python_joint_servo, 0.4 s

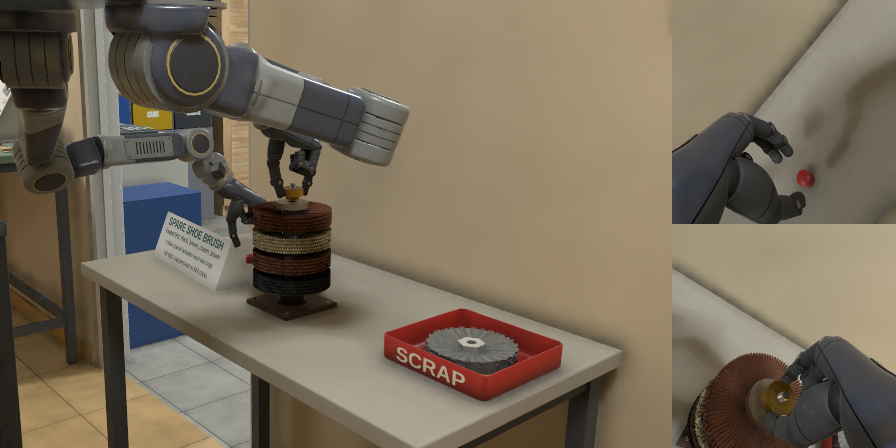R joints -1 75 -79 91 36 -102 88, 469 75 217, 0 0 -100, 99 -11 0, 19, tips 15 24 124, 15 69 126, 7 45 62, -10 43 56, -22 42 51. L joints 65 49 -74 72 59 -55 -22, 563 352 50, 0 0 -100, -95 32 -1, 40, tips 15 -19 125, 23 -74 126, 6 -75 126, -10 -40 66, -21 -40 59. Torso joints 605. Base. Camera -326 -976 473, 63 74 -23, 76 -64 2
right.servo_j([-0.025, 1.301, -1.375, 1.593, 0.635, -1.788, 1.537])
right.gripper.move(0.019)
right.move_thumb(0.015, 0.024, 0.124)
right.move_index(0.015, 0.069, 0.126)
right.move_middle(0.007, 0.045, 0.062)
right.move_ring(-0.010, 0.043, 0.056)
right.move_little(-0.022, 0.042, 0.051)
left.servo_j([1.137, 0.857, -1.287, 1.258, 1.038, -0.953, -0.381])
left.gripper.move(0.040)
left.move_thumb(0.015, -0.019, 0.125)
left.move_index(0.023, -0.074, 0.126)
left.move_middle(0.006, -0.075, 0.126)
left.move_ring(-0.010, -0.040, 0.066)
left.move_little(-0.021, -0.040, 0.059)
torso.move(0.605)
base.move(0.000, 0.000, 0.000)

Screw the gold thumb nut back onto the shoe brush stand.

right.servo_j([-0.034, 1.293, -1.372, 1.635, 0.633, -1.827, 1.565])
right.gripper.move(0.025)
right.move_thumb(0.015, 0.018, 0.124)
right.move_index(0.015, 0.074, 0.125)
right.move_middle(0.007, 0.044, 0.063)
right.move_ring(-0.010, 0.044, 0.056)
right.move_little(-0.021, 0.041, 0.052)
left.servo_j([1.125, 0.807, -1.292, 1.191, 1.032, -0.890, -0.440])
left.gripper.move(0.025)
left.move_thumb(0.015, -0.027, 0.125)
left.move_index(0.023, -0.065, 0.126)
left.move_middle(0.006, -0.065, 0.126)
